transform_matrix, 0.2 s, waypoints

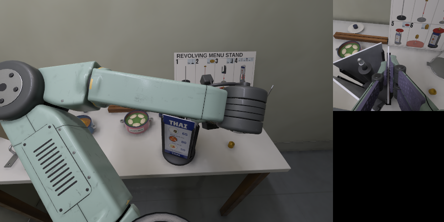R 595 -131 224, 75 6 -65, 9 -100 0, 2. Base. Camera 239 -8 549, 74 -7 -67, -9 -100 0
matrix: 0.653 0.085 0.753 0.595 0.057 -0.996 0.064 -0.131 0.756 0.001 -0.655 0.224; gripper: 0.002
base: 0.000 0.000 0.000

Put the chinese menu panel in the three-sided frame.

matrix: 0.653 0.086 0.752 0.595 0.057 -0.996 0.064 -0.131 0.755 0.001 -0.656 0.225; gripper: 0.017
